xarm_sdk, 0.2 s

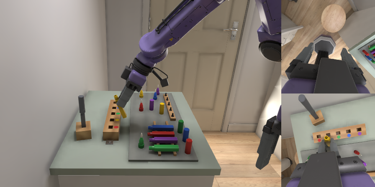R 504 -505 107, 39 -26 -88, -55 -83 0, 17. L 475 -6 165, 0 0 -100, 0 -100 0, 94. Camera 834 57 421, -54 -74 -40, -82 58 3
right.set_servo_cartesian([504.4, -504.5, 106.8, -179.7, -28.1, -33.6])
right.set_gripper_position(152)
left.set_servo_cartesian([475.1, -6.5, 164.9, 180.0, 0.0, 0.0])
left.set_gripper_position(850)

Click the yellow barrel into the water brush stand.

right.set_servo_cartesian([511.3, -513.7, 104.2, -180.4, -36.2, -33.8])
right.set_gripper_position(0)
left.set_servo_cartesian([474.9, -6.9, 165.0, 180.0, 0.0, 0.0])
